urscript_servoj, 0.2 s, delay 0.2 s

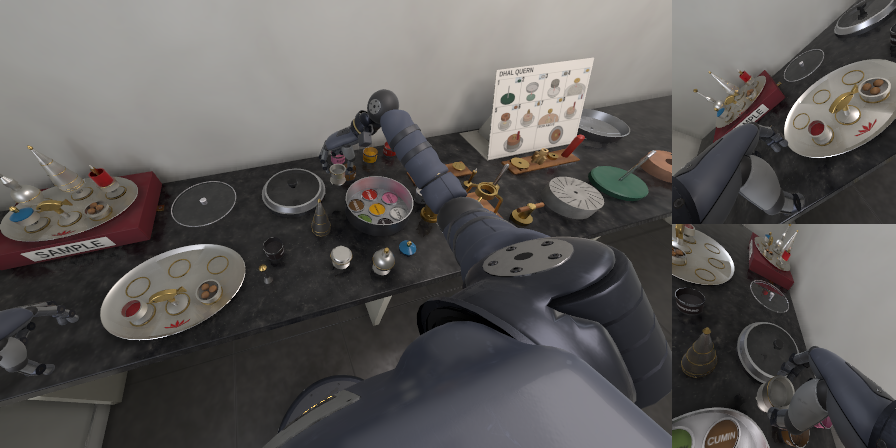R joints 36 41 -8 81 64 -84 -36, 594 -374 124, 0 0 -100, 77 64 0, 41, tips 15 17 124, 24 73 126, 6 73 125, -10 43 56, -22 42 51. L joints 13 61 -14 117 58 -67 11, 490 321 114, 0 0 -100, -94 35 0, 71, tips 15 -4 124, 24 -90 126, 7 -90 126, -10 -40 66, -21 -39 60. Torso joints 801. Base. Head -34 52. Camera 112 -42 605, 51 -35 -79, -56 -83 0
servoj([0.6249, 0.7070, -0.1340, 1.4073, 1.1151, -1.4705, -0.6352]) # right
rq_move(145) # right
set_thumb([0.015, 0.017, 0.124]) # right
set_index([0.024, 0.073, 0.126]) # right
set_middle([0.006, 0.073, 0.125]) # right
set_ring([-0.010, 0.043, 0.056]) # right
set_little([-0.022, 0.042, 0.051]) # right
servoj([0.2327, 1.0657, -0.2432, 2.0377, 1.0146, -1.1624, 0.1964]) # left
rq_move(66) # left
set_thumb([0.015, -0.004, 0.124]) # left
set_index([0.024, -0.090, 0.126]) # left
set_middle([0.007, -0.090, 0.126]) # left
set_ring([-0.010, -0.040, 0.066]) # left
set_little([-0.021, -0.039, 0.060]) # left
set_torso([0.801])
set_base([0.000, 0.000, 0.0000])
set_head([-0.5948, 0.9064])

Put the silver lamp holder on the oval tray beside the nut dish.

servoj([0.6740, 0.5674, -0.2579, 1.4993, 0.9974, -1.4602, -0.4704]) # right
rq_move(185) # right
set_thumb([0.016, 0.030, 0.122]) # right
set_index([0.024, 0.067, 0.125]) # right
set_middle([0.006, 0.066, 0.123]) # right
set_ring([-0.010, 0.042, 0.056]) # right
set_little([-0.021, 0.041, 0.051]) # right
servoj([0.2322, 1.0660, -0.2437, 2.0399, 1.0134, -1.1632, 0.1962]) # left
set_thumb([0.015, -0.003, 0.124]) # left
set_middle([0.007, -0.089, 0.126]) # left
set_little([-0.021, -0.039, 0.059]) # left
set_base([0.000, 0.000, -0.0002])
